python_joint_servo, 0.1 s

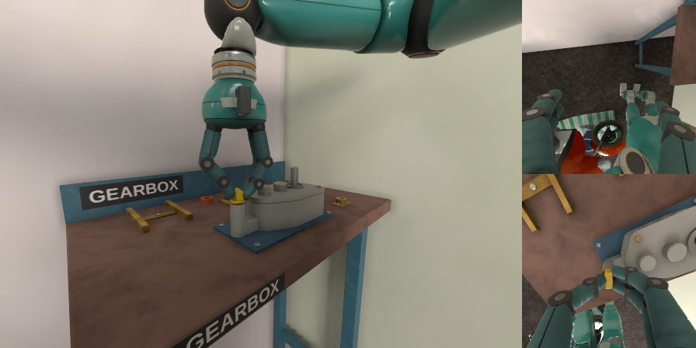R joints 112 77 -74 122 99 -87 173, 437 -193 79, 0 -1 -100, -21 -98 1, 4, tips 0 -11 145, 12 11 146, -12 10 146. L joints 37 139 17 100 -38 102 -61, 366 328 345, 0 0 -100, 0 -100 0, 126, tips 0 75 145, 12 -74 147, -12 -74 147. Torso joints 370. Base. Head -34 10. Camera 170 -53 150, 81 -56 -17, -57 -82 0
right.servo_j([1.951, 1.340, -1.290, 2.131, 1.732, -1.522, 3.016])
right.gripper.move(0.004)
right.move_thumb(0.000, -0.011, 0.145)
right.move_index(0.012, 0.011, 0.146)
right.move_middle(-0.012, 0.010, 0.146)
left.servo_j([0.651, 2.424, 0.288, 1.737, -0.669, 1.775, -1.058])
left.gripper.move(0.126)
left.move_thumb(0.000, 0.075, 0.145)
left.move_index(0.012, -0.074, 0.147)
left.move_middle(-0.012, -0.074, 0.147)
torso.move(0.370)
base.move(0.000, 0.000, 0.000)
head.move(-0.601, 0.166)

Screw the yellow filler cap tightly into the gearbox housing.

right.servo_j([1.996, 1.347, -1.339, 2.135, 1.747, -1.499, 3.010])
right.gripper.move(0.000)
right.move_thumb(0.000, 0.009, 0.135)
right.move_index(0.012, -0.005, 0.139)
right.move_middle(-0.012, -0.008, 0.137)
left.servo_j([0.652, 2.423, 0.288, 1.737, -0.670, 1.775, -1.058])
